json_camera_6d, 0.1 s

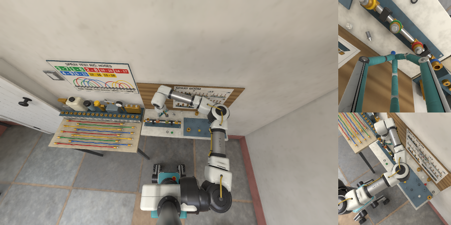R -62 7 999, 1 28 96, -99 12 -2, 0, tips 0 -5 200, 5 3 200, -5 3 200. Base. Camera 980, 0 -47 -88
{"arm": {"position": [-0.062, 0.007, 0.999], "rotation": [0.122, 0.953, -0.276, -0.992, 0.121, -0.022], "gripper": 0.000, "thumb": [0.000, -0.005, 0.200], "index": [0.005, 0.003, 0.200], "middle": [-0.005, 0.003, 0.200]}, "base": [0.000, 0.000, 0.000]}

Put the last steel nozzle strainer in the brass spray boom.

{"arm": {"position": [-0.057, 0.003, 0.996], "rotation": [0.158, 0.948, -0.276, -0.987, 0.155, -0.032], "gripper": 0.000, "thumb": [0.000, -0.002, 0.198], "index": [0.001, 0.000, 0.198], "middle": [-0.001, 0.000, 0.198]}, "base": [0.000, 0.000, 0.000]}
